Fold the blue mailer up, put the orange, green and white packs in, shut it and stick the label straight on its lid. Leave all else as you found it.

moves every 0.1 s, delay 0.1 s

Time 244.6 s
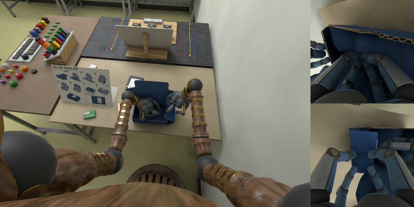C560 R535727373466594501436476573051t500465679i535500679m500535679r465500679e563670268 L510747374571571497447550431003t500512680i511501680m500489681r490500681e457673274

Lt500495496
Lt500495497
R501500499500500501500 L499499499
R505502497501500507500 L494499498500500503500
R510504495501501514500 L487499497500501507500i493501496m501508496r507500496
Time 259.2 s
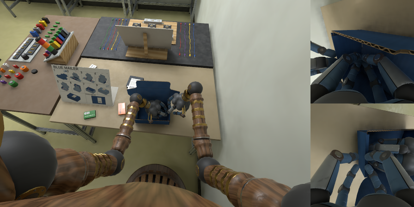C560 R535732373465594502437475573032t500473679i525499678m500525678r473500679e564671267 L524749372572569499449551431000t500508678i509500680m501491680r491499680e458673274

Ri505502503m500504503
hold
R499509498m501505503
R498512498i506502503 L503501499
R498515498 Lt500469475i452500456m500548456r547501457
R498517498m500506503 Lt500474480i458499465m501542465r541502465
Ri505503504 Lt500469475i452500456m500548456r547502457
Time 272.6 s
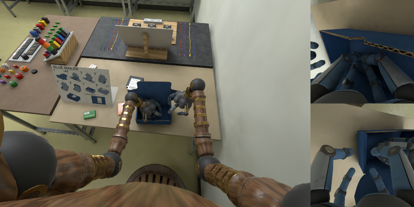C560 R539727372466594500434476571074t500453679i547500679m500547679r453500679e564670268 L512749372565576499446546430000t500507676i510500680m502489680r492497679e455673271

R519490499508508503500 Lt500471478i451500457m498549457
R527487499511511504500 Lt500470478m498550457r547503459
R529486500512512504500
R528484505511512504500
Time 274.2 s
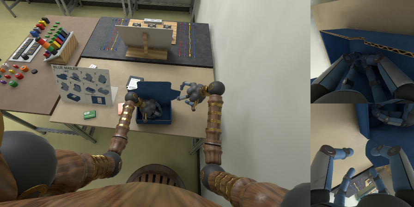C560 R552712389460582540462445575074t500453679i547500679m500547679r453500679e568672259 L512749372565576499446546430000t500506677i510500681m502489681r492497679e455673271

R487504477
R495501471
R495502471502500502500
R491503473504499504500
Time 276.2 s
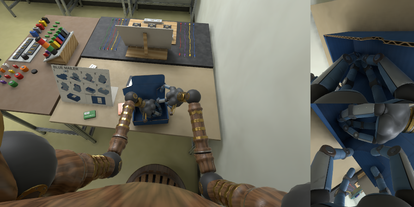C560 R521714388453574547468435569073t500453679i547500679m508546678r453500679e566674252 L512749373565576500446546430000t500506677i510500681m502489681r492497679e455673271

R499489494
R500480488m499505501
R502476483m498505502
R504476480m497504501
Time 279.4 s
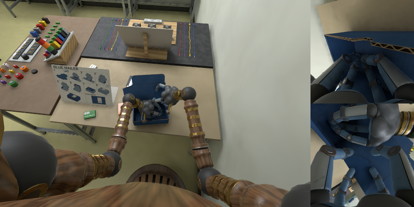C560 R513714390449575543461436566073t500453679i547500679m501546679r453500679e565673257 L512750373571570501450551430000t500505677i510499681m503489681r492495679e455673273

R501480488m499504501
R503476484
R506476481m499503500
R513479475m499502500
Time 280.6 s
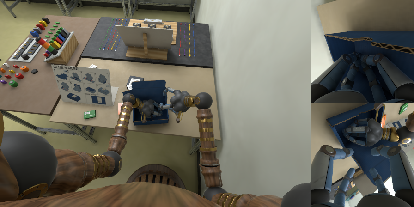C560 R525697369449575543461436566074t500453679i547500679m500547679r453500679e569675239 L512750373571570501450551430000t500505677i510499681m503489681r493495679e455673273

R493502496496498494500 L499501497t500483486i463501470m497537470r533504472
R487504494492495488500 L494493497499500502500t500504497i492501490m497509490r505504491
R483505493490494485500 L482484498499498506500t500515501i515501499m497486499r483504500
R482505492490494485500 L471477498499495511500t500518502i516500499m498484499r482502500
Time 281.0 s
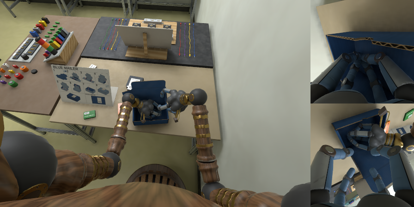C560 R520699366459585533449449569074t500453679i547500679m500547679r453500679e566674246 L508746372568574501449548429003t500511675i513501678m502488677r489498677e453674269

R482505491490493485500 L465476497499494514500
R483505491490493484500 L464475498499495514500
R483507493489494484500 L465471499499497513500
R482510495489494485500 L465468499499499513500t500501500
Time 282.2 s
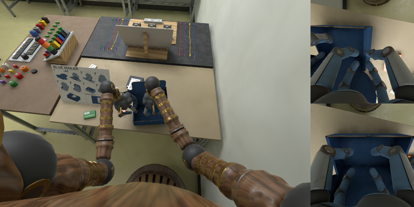C560 R501735372501600498423502564074t500453679i547500679m500547679r453500679e549664279 L461729369535593503441525424033t500526679i527500679m500474679r473500679e448674263

R504546504 L491505498
R503539501 L498501499500500501500
R502530499
R501521499
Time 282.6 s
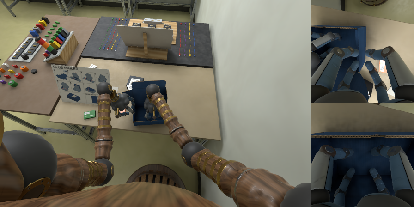C560 R502749373500600499423501564073t500453679i547499678m500546678r454499678e548664281 L460730369535594503440525424033t500526679i527500679m500474679r473500679e447674264

R501511498
Ri500502501
R502510498500500500500m500502501r499501501
L500500500
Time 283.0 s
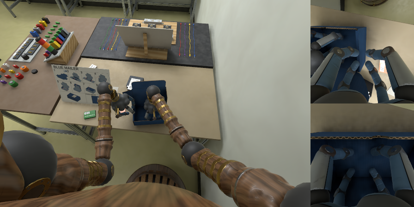C560 R502750374500600500423500564073t500453679i547499678m500546678r453499678e548663283 L459730370534594503440525424033t500526679i527500679m500474679r473500679e448674265

Ri500502501
Rt500499501m499503502 L502502500500500501500
Ri500503502r499502502 L503505500499500501500
Rm499504502 L503506500
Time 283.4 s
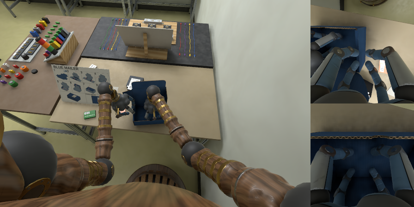C560 R502749374500600500423500564072t500453679i547499678m500546678r454499678e548663283 L460731370534594503440524424033t500526679i527500679m500474679r473500679e448674265

Rr498502502 L501505500
Ri500504501 L501507499
L501510499i500499500
Rm499505502r498502501 L501512499
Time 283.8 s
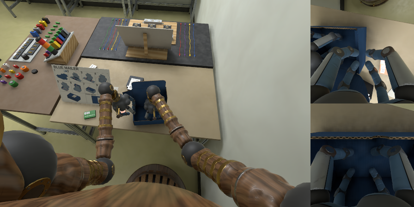C560 R502749375500600500423500564072t500454679i547499679m500546679r454500679e548663283 L460732371535594503440524424033t500526679i527501678m500474678r473500679e448674266

L501515499i500499501m500499501
Rr498502501 L501518498m500498502
Rt500498500i501504501 L501520498i499498502
L501521498m500498503
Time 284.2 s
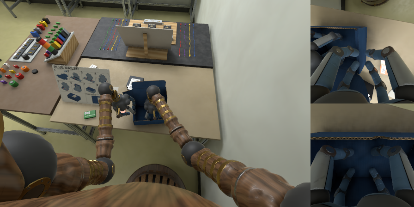C560 R502750375500600500423500564072t500454679i547500679m500546679r453500679e548663284 L460732371536593503440526424033t500527679i527501677m500474677r473500679e448674267

Rm500505502r498502502 Li499497503m500497504
R501511499t500498501
Rm500505502 Li499497504m499497505
Rm500506502 L502521498
Rr497502501 L502521498
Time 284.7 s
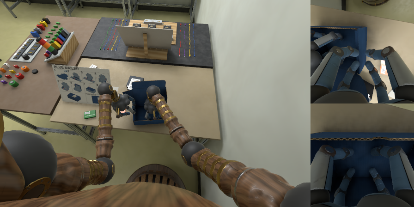C560 R502749375500600501423500564074t500453679i546500679m500547679r453500679e548664284 L460732372537593503440526424033t500527679i527501678m500474678r473500679e448674267

R501510499t500502500i498502501m500499501r503501500 Li500496503m500496504
R501504499t500505500i496500500m500495500r506500500 Li500496503
R500497499i495500500 Lm500495504
R497492500500500502500t500505500i494500500m501493500r506499500
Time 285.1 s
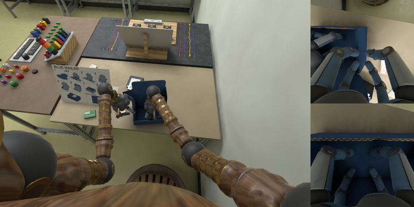C560 R502749374500600500423500564067t500457679i544500679m499544679r457501679e548664283 L460732371537593503440526424032t500527679i526501678m501475678r473500679e448674267

R493489501501500505500t500505500i495500500m501494500r506499500
R491493500501501507500t500505500i495500500m500494500r506500500 Li501496503m499494504
R490497500502501508500t500505500i495500500m500494500r506500500
R489498500502500509500t500505500i495500500m500494500r506500500 Lm498493504
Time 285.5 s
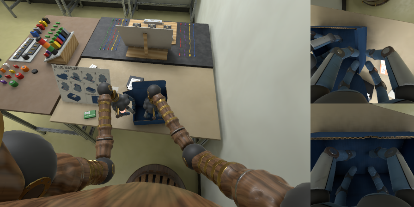C560 R497745374489599503424490564053t500464679i537500679m500536679r465500679e550665280 L460732371537593503440526424032t500527679i526500678m501475678r473500679e448674267

R489498501502500509500t500505500i495500500m500494500r506500500
R489498500502500508500t500505500i495500500m500494500r506500500 Li502496503
R489498500502500508500t500505500i495500500m500494500r506500500 Li502496504m498493505
R489498500502500508500t500505500i495500500m500494500r506500500
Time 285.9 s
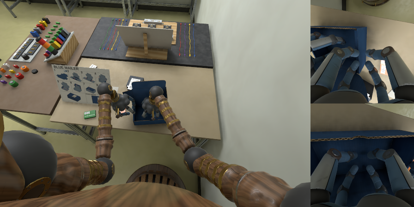C560 R491744374477597505426479564040t500470679i532500679m500530680r471500680e551666277 L460732371537593503440526424033t500527679i526500679m501474678r473500679e448674267

R489498501502500509500t500505500i494500500m500494499r507500499 Li503496504m498492505
R489499500502500509500t500505500i494500500m500493499r507500499
R490500500502500509500t500505500i494500500m500494500r506500500
R490501500502500509500t500505500i494500500m500495500r505500500 Li504496503
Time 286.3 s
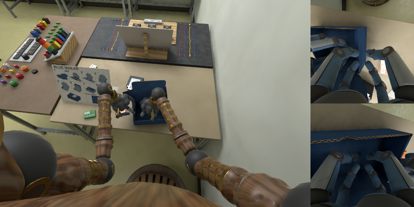C560 R486744374465593508429468563027t500476679i525500679m500523679r478500679e553668275 L460732371537593503440526424033t500527679i525500679m501474679r473500679e448674267

R490501500502500509500t500505500i494500500m500495500r505500500 Lm497492504
R491502500502500509500t500505500i494500500m500494500r506500500
R491503500502500509500t500506500i494500500m500494500r506500500 Li504496503m497491504
R491504499502500509500t500506500i494500500m500494500r506500500 Lm497491505
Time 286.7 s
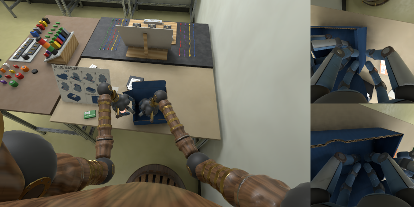C560 R481744374455588510434459562016t500481679i519500680m500517680r484500680e554669272 L460732371537593503440526424033t500527679i526500678m501474678r473500679e448674267

R491504499503500509500t500506499i493500499m500494499r506500499 Li505497504
R492504500503501510500t500506499i493500499m500494499r506500499
R492504500502501510500t500505499i493500499m500494499r506500499 Lm496491505
R492505499502500509500t500505500i494500499m500494499r506500499
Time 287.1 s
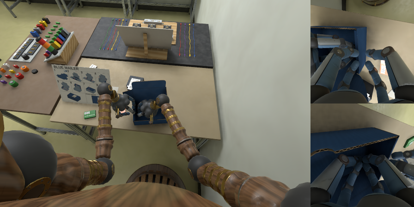C560 R477745373443581514440448561005t500487679i513500680m500513680r489500680e556670269 L460732371537593503440526424033t500527679i526500678m501474678r473500679e448674267

R491505499502500508500t500505500i494500499m500493499r506500499
R492504500502500506500t500506500i493500499
R492503500501500504500t500504498i493500497m500493497r508500497 Li506497504
R493504500t500507496i490500495m500490495r510500495 Lm496490505
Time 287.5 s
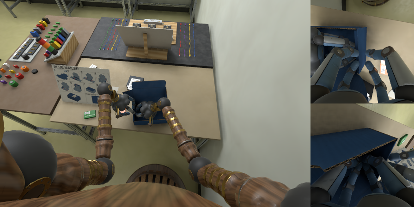C560 R473747373436575515445441560003t500489681i512500681m500512681r489500682e556670269 L460732371537593503440526424033t500527679i526500678m501474678r473500679e448674267

R493503500500500501500t500507496i491500495m500490495r509500495 Lm495490506
R493502500i491500496m500489495r510500495 Li506497505
R493502500i492501496m501490495r509500495
R493502500t500507496i493502496m501491495 Li507497505
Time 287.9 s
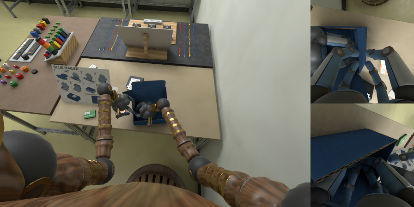C560 R471747373435574515446441560003t500488681i509499680m499510681r489499681e555670269 L460732371537593503440526424032t500527679i525500678m500475678r473500679e447674267

Lm496488506
Rt500507496m502492495r509500495 Li508496505
Ri494503497 Li509496505
Rt500506496
R494503500i495504497m503492496 Lm496487506
R494504500m503493496r508500495 L503523498i510496505
R494505500r508500495 Li510496506m496487507
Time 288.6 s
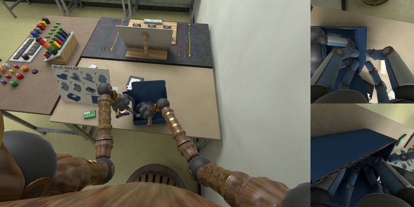C560 R471747373435574515446440560003t500487680i509498679m499510680r489499681e555670269 L460732371537593503440526424033t500527679i526500678m500474678r473500679e447674266

R494506500t500506497i496505497r508499495 L504523498
R494506500t500505497 L504524498m495487507
R494506500m502494496r508499496 Li510497506
Rt500517489i479504486m502476484r525500484 Li511497506m495486507
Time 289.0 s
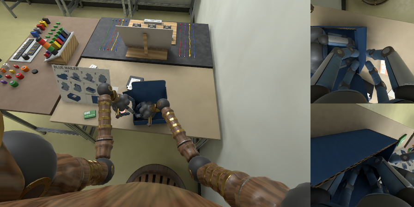C560 R471748373435574516446440560003t500488680i509499679m499510680r489499680e555670270 L460732371537593504440527424033t500527679i525500678m500474678r473500679e447674267

Rt500528481i463503471m502460469r541500468
Rt500535474i455503460m502452458r549500457
Ri455502460 Li512497506
Rm501453458 Lm495485507
R495503500 L503520499
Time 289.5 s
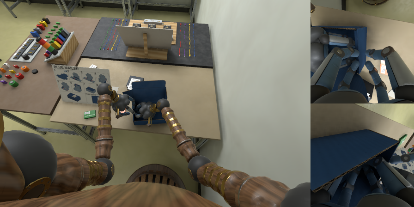C560 R471748373435574515446440560000t500490679i508500678m499509679r491499680e555670270 L460732371537593504440527424033t500527679i526500678m500474678r473500679e447674266

Rt500535474i455501460r548501457 L503516499
L502511499i512498506
R495501500t500535475 L502507499i512498506
Ri454500460m501452458
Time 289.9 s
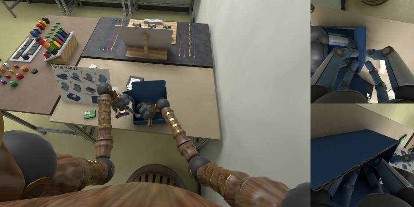C560 R471748372435574515446441560000t500490679i508500678m499509679r491499680e555670268 L459731370535593503440525424034t500527679i526499680m502473680r473500679e448674265

R494500500 L503507499m493486505
Rt500535474 Li512499504m494486505
R495500499 L503509498
L504512498
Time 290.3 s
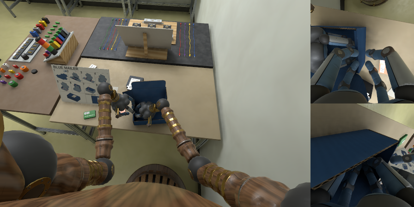C560 R471748372435575515446441560000t500490680i507500679m499509680r491499680e555670268 L459731370535594503440525424034t500527679i527499680m500473680r473500679e448674265

L505517498i512500503m494486504
R495501499 L505522498i512500504
R495502499 L505525498
R496502499 L505525497m495486506
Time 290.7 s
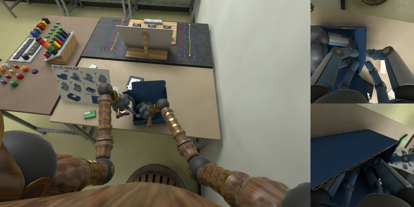C560 R471748373435575516446441560000t500490679i507500679m499509680r491499680e555670269 L460732371536593504440526424034t500527679i527500677m499474677r473500679e447674266

R496503500
Li512499507
Lm496485507
Lm496485508
Li513499508
L504523498m497485508
R496503500 L503518498
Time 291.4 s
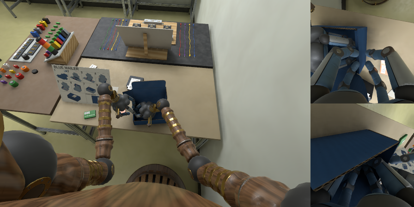C560 R471748373435574516446441560000t500490679i507500679m499509680r491499680e555670270 L460732371537593504440527424034t500527679i526500678m499473678r473500679e448674266

R497504500 L502513498i513499508m497485508
R498505500 L502507499
Rm501451457 L503503499i513501507
L504500499
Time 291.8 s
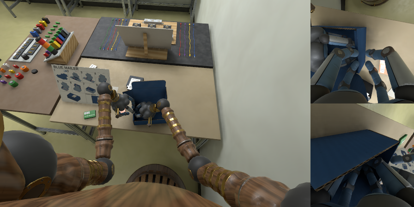C560 R471748372435574515446441560000t500491679i508501679m499510680r491500680e555670268 L459731370535594503440525424035t500527679i527499681m499472681r473500679e448674266

L505498499i513501504
R499505499 Li506501501m500492502
Rm501451456 L501500499i492500495m502501499
Li489500494m503511495
